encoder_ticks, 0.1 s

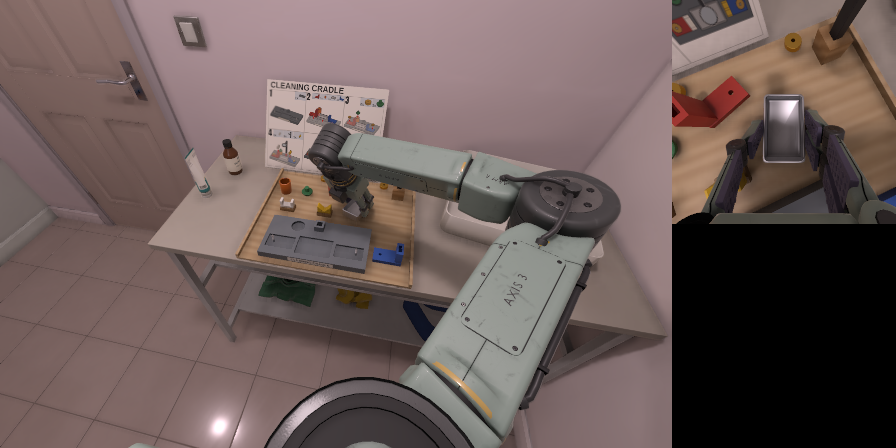R joints 34 98 -96 107 -110 84 96, 787 117 39, 41 -16 -90, -35 -94 0, 49. Torso joints 548. Camera 232 21 569, 65 18 -74, 26 -96 0
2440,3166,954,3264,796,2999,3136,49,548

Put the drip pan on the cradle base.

2445,3175,966,3270,807,3002,3123,44,548
